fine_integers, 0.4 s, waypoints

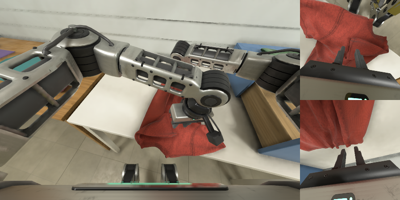R 606 -149 846, 48 -14 -87, 32 95 2, 26. L 280 -113 861, 8 6 -99, -11 99 5, 31. Base. Head 0 52. Camera 116 0 1217, 62 0 -78, 0 -100 0
60647,-14926,84598,4269,25858,-909,2617,27967,-11322,86090,-1636,30492,887,3106,0,0,0,9,9001

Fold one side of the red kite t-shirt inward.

61944,-13240,82189,4564,25831,-1216,2317,27972,-11320,86090,-1636,30494,883,3106,-1,-7,-1,10,9001
